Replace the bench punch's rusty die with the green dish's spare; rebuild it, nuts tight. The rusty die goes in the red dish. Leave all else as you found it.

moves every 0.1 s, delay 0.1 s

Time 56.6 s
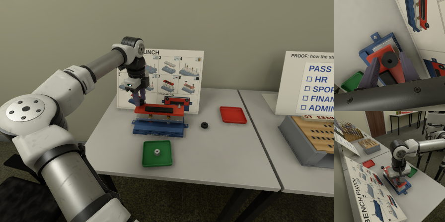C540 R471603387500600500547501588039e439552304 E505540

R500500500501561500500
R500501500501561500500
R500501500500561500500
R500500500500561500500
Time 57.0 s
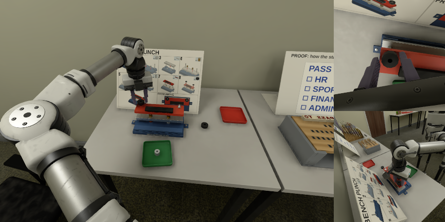C540 R471603387500600500598500519039e438556304 E505540

R500500500500561500500
R500500500501561500500
R500500500501561500500
R500501500500561501500
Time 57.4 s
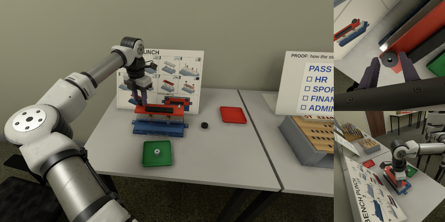C540 R471603387500600500576500435039e437560305 E505540

R500500500500561501500
R500500500500561500500
R500500500500561500500
R501500500500561500500e500498499
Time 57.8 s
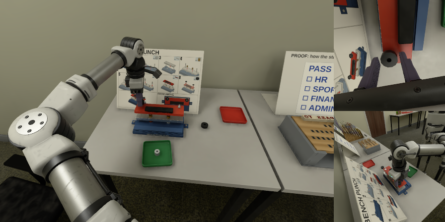C540 R471603387500600500497500400039e437562306 E505540

R501500500500561500500
R500500500501561500500
R500501500501561500500
R499500500500561501500
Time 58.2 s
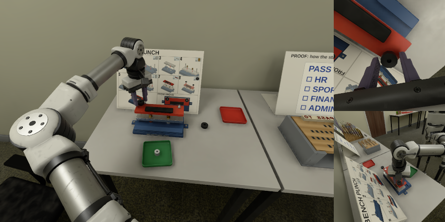C540 R471604387501600500420501440039e437563306 E505540

R500500500500557501483
R500500500500537500500
R500500500500515500500
hold
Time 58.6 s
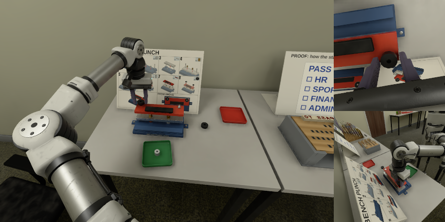C540 R471603387500600500400500502039e437564306 E505540

hold
hold
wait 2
R499500500500475500500
R499500500500450500500
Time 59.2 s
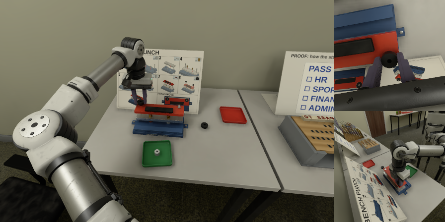C540 R471603387500600500400500503030e437565306 E505540

R499500500500439500500
R499500500500438500500
R499500500500438500500
R499500500499438500500
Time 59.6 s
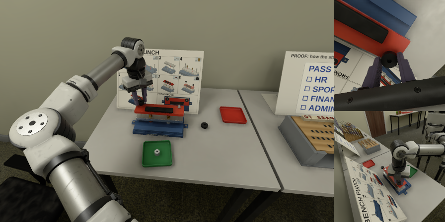C540 R471603387500600500428500431030e437562306 E505540

R499500500499438499500
R499500500500438500500
R499500500500438500500
R499500500499438500500
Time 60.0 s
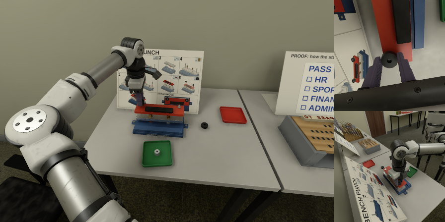C540 R471603387500600500509500400030e437560305 E505540

R499500500499438500500
R499500500499438500500
R499500500500438500500
R499500500500438499500
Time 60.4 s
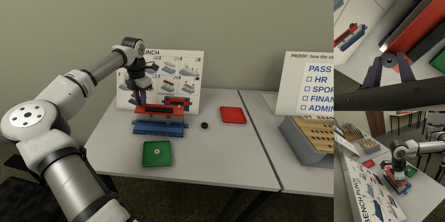C540 R471603387500600500583500445030e438556304 E505540

R499500500500438499500
R499500500500438499500
R499500500500438500500
R499500500499438500500
